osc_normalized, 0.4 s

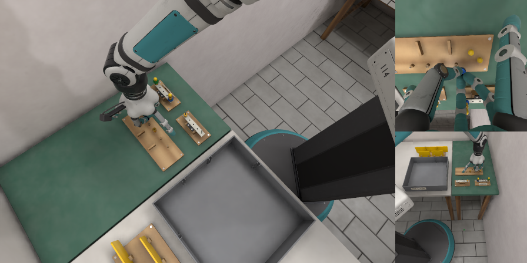R 701 -69 832, 0 0 -100, -26 -97 0, 5, tips 0 -9 145, 98 -32 141, 7 9 145, -6 8 146, -98 -32 141. Camera 560 228 1458, -3 -37 -93, -100 -1 4

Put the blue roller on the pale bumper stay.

[-0.481, 0.125, 0.182, 0.003, 0.004, 0.509, 1.00, 0.000, 0.016, -0.007, 0.000, 0.000, 0.000, -0.006, -0.014, -0.006, 0.003, -0.007, -0.003, 0.028, 0.008, 0.014]
